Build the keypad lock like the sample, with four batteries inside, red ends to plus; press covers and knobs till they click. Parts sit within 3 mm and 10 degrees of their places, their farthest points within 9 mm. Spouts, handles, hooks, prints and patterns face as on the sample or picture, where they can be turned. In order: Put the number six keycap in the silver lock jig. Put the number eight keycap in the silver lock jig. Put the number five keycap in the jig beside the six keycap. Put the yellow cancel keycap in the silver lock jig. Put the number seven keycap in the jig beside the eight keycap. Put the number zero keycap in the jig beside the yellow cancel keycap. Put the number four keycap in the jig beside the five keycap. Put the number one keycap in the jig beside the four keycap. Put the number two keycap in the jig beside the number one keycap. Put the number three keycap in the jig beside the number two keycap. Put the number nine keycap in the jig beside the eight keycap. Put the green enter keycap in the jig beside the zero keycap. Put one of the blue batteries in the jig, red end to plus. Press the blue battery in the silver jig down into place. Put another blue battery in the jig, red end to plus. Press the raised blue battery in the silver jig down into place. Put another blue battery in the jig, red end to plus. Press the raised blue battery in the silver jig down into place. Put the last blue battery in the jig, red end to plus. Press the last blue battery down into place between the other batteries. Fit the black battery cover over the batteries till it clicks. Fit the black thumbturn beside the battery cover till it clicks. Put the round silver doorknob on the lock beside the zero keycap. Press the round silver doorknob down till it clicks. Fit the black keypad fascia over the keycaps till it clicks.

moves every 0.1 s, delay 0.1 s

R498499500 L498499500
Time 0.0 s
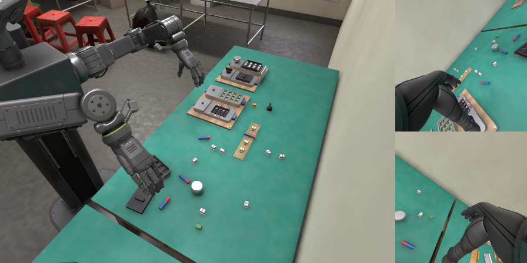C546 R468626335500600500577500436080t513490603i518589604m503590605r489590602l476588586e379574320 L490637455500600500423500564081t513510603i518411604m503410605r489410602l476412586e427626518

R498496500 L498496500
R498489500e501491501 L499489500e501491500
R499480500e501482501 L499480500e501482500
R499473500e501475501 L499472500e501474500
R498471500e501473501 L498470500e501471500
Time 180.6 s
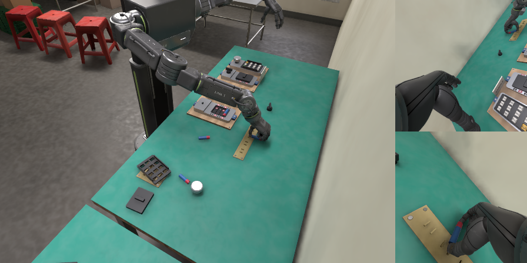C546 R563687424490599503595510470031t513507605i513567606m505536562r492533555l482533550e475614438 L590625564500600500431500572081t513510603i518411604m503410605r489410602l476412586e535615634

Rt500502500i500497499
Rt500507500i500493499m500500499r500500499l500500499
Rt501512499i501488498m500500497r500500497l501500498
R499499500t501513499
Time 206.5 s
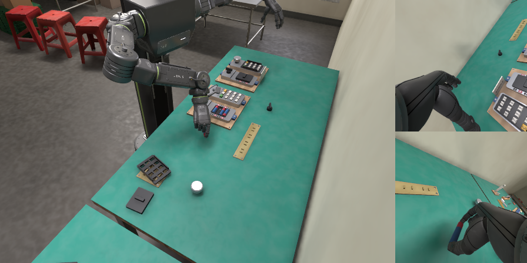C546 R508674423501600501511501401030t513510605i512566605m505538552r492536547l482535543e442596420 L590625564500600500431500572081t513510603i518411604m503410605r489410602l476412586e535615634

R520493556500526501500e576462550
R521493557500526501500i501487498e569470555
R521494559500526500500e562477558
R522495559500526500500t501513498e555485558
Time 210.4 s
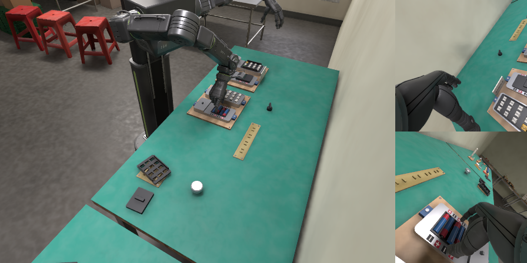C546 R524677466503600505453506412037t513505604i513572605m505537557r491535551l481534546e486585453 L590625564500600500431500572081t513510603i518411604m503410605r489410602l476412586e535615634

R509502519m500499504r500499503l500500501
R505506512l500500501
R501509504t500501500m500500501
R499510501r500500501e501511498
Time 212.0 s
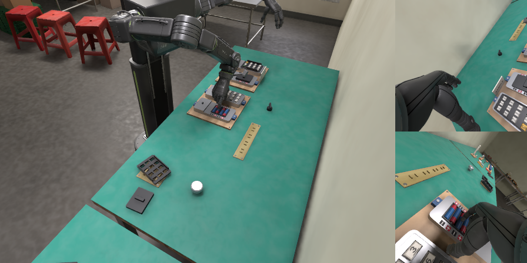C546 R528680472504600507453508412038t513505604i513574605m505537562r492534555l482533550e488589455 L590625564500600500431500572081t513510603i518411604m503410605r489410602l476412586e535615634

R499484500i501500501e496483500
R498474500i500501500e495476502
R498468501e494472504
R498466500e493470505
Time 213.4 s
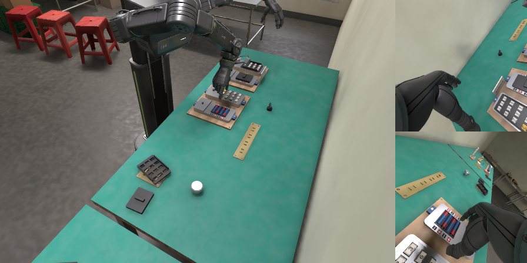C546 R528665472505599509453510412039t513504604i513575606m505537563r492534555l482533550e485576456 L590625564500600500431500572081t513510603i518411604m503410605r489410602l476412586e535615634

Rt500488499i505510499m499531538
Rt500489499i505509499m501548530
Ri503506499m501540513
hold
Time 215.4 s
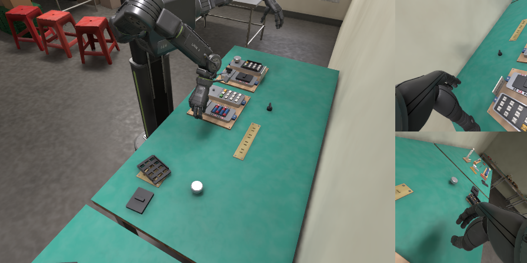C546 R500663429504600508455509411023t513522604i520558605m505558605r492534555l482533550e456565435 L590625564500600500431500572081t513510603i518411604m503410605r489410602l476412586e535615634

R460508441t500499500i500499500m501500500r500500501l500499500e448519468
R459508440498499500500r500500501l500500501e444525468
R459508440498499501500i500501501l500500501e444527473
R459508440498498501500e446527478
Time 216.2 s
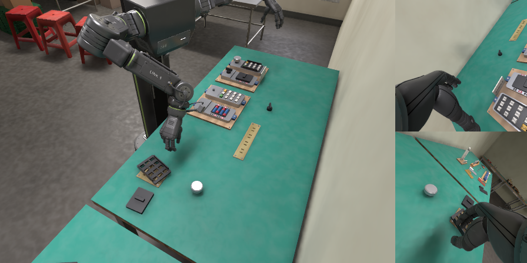C546 R476668391502600505457506410023t513521604i520557606m506558605r492534556l482533550e423580420 L590625564500600500431500572081t513510603i518411604m503410605r489410602l476412586e535615634

R459508440497498501500e456536495
R459508440e460538497
R459508440497498501500e465538499
R459508439496498501500e474534500
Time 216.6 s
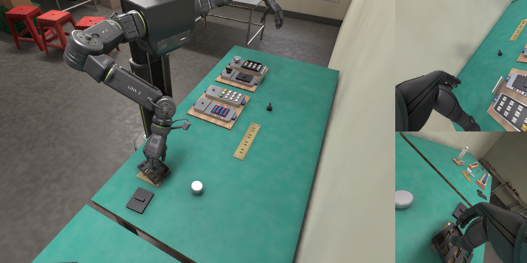C546 R464671372501600504459504409023t513521604i520557606m506558605r492534556l482533550e410591419 L590625564500600500431500572081t513510603i518411604m503410605r489410602l476412586e535615634

R460510442e481530501
R463514446e490529500
R471519458497499500500e498525498
R482524474e504521499
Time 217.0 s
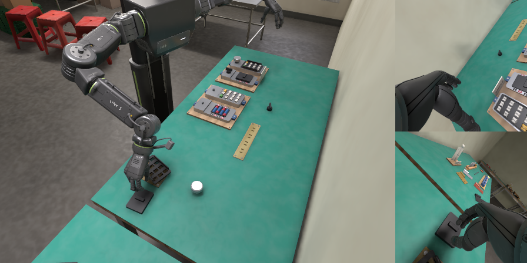C546 R452675355500600502461501408023t513521604i520557606m506558605r492534556l482533550e406600419 L590625564500600500431500572081t513510603i518411604m503410605r489410602l476412586e535615634

R492522488
hold
hold
R500502500
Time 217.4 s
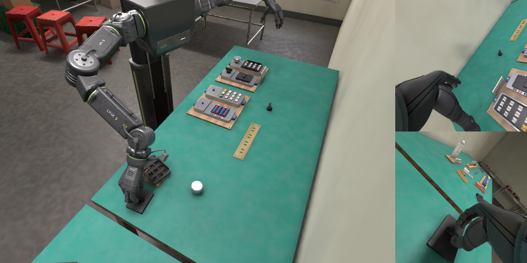C546 R450681352500600500461500408023t513521604i520557606m506558605r492534556l482533550e407604419 L590625564500600500431500572081t513510603i518411604m503410605r489410602l476412586e535614634

hold
hold
hold
R500507501
R501513501
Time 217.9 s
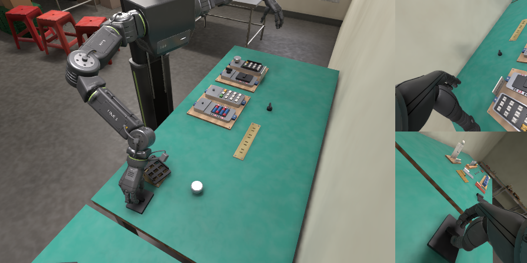C546 R450681352500600500461500408023t513521604i520557606m506558605r492534556l482533550e407604419 L590625564500600500431500572081t513510603i518411604m503410605r489410602l476412586e535614634

R501513501
hold
hold
hold
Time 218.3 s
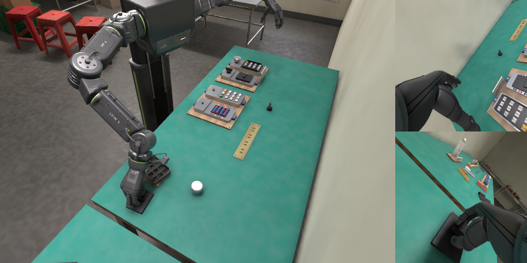C546 R451685352500600500461500408023t513521604i520557606m506558605r492534556l482533550e409606419 L590625564500600500431500572081t513510603i518411604m503410605r489410602l476412586e535614634

hold
R499499500500498500500t500503500i500496500m500497500
R499499500500497500500t500505500i500494500m500495500
Rt500505500i500494500
Rt500505500i500494500m500495500
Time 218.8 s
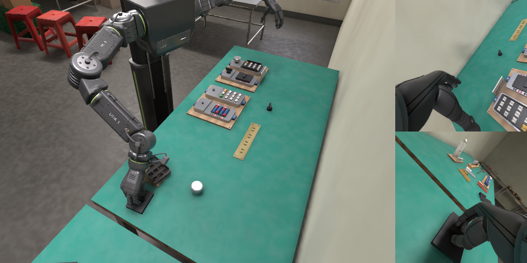C546 R451685352500600500463500407015t513525604i520552606m506554605r492534556l482533550e408606419 L590625564500600500431500572081t513510603i518411604m503410605r489410602l476412586e535614634

Rt500504500i500494500m500495500
R500498501t500504500i500493499m500495500
R500489501t500499500i500499499m500495500
R501478503500499500500m499494500
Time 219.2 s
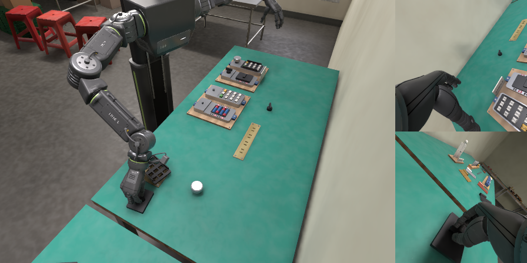C546 R451684352500600500464500407009t513526605i520548606m506549606r492534556l482533550e408605419 L590625564500600500431500572081t513510603i518411604m503410605r489410602l476412586e535614634

R508469514500495500500t501509497i499495498m499497498
R517467527500490500500t502522492i498489497m499494496r500500498l500500498
R527474542500484500500t503531486i497485494m499490493e483487505
R534482552500480500500t503531486i496484493m499488493r500500497l501500498e487489504
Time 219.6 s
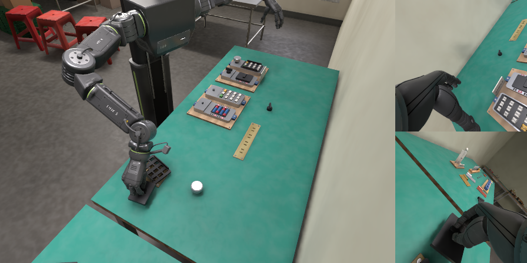C546 R455675358500600500472500404006t512529604i520547606m505548605r492534554l482533549e403602420 L590625564500600500431500572081t513510603i518411604m503410605r489410602l476412586e535614634

R538490558500478500500t504529487i496483493l501501498
R540494561501476500500i498482492r500500498
R540496562501476500500r500500498l500500498
R541497563501476500500t503529486r500500498l500500498
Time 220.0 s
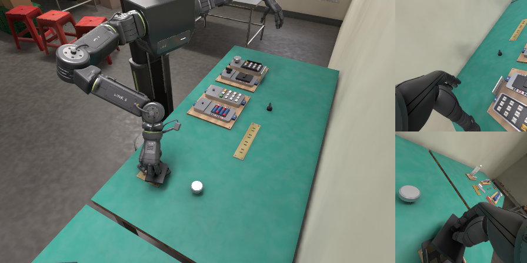C546 R467672376500600499496499400005t512528605i522546606m503547605r492534552l482534547e400600421 L590625564500600500431500572081t513510603i518411604m503410605r489410602l476412586e535615634

R541497563501476500500e510496497
R541497563501476500500i494485493r500500498l500500498e515496496
R541497563501476500500e521496495
R541497563501476500500e524495494
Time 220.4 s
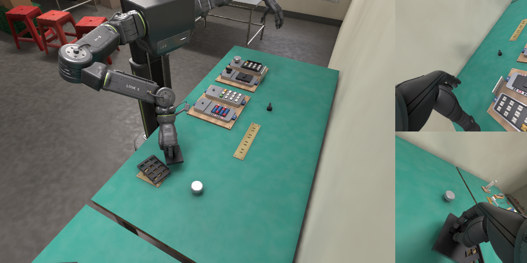C546 R480671396499600499522499402005t511528605i521545606m503548605r492534549l482534544e405599420 L590625564500600500431500572081t513510603i518411604m503410605r489410602l476412586e535615634

R540497563501476500500t506530486m501487493r500501498l500501499e528495494
R540498563501476499500e535496495
R540498563501476499500
R541497563501476499500
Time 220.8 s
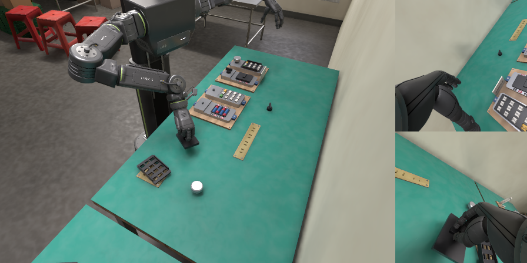C546 R493671415500600499546500411005t511528605i520546606m503547605r492535548l482535543e414598418 L590625564500600500431500572081t513510603i518411604m503410605r489410602l476412586e535615634

R541497562501476500500i496484492r500501499
R540497562500476500500e548497500
R540497562500476500500e552496503
R539497562500476500500e553496506
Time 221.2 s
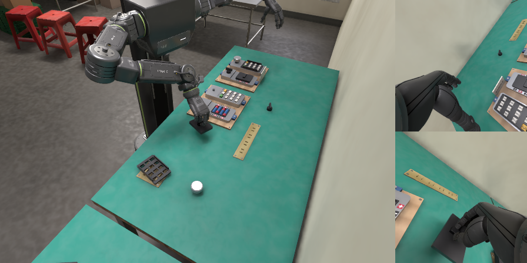C546 R505670432499600499565500424006t511528605i517547606m503547605r492536547l482535543e425598417 L590625564500600500431500572081t513510603i518411604m503410605r489410602l476412586e535615634

R539497562501476500500e551499508
R539498561501477499500e551501511
R537502558501480499500e551505514
R533508552501484499500e550508517
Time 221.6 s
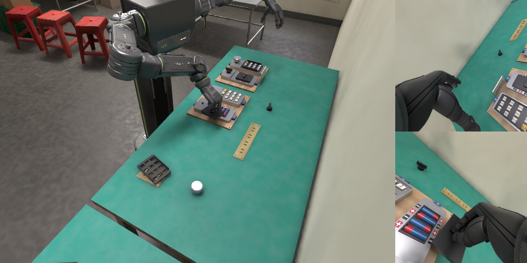C546 R519669453499600499583500445005t512528605i517547606m503546604r492536547l482535543e446597421 L590625564500600500431500572081t513510603i518411604m503410605r489410602l476412586e535614634

R523516537t504530486i499482492m502489495
R512521520
R503518508
R500510502500499499500
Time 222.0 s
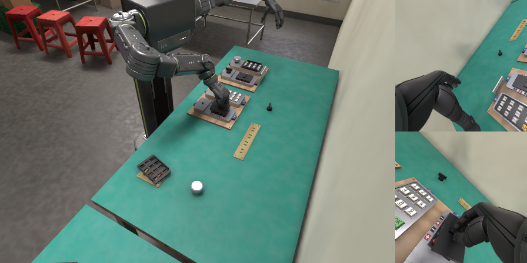C546 R526674462500600500588500452005t511528605i521545605m507548606r492536547l482535543e455600424 L590625564500600500431500572081t513510603i518411604m503410605r489410602l476412586e535614634

hold
hold
R499500500t510529486m496486492
hold
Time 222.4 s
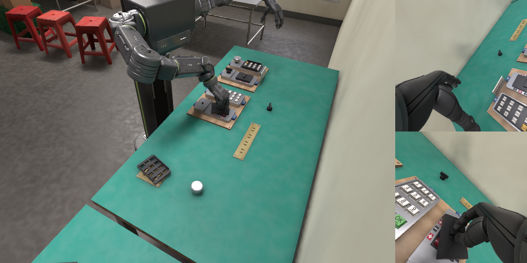C546 R526676463500600500588500453004t508529604i521543605m508549606r492536547l482535543e455602424 L590625564500600500431500572081t513510603i518411604m503410605r489410602l476412586e535614634

hold
hold
hold
R498499499
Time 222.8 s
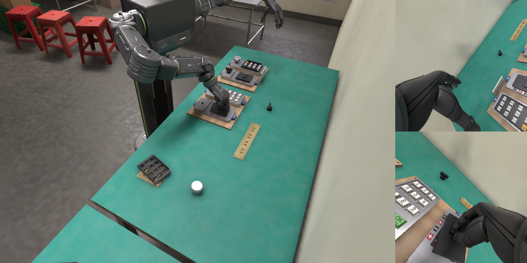C546 R526676463500600500588500453005t510528605i521545605m504548605r492536547l482535543e455602424 L590625564500600500431500572081t513510603i518411604m503410605r489410602l476412586e535614634

Rt509530485i495484491
hold
hold
hold
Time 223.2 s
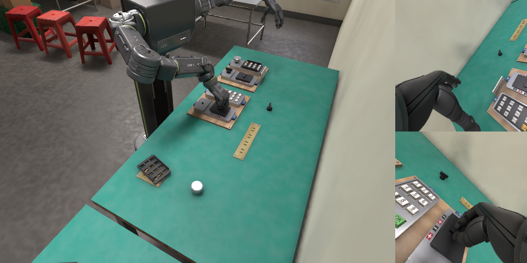C546 R525676462500600500588500453005t514529604i519547606m503546605r492536547l482535543e455602424 L590625564500600500431500572081t513510603i518411604m503410605r489410602l476412586e535614634

R500500500500501499500t505529486i497480490m501489494
R501501500501504497500
R501503501501505496500
R500504501t502529486m500491495
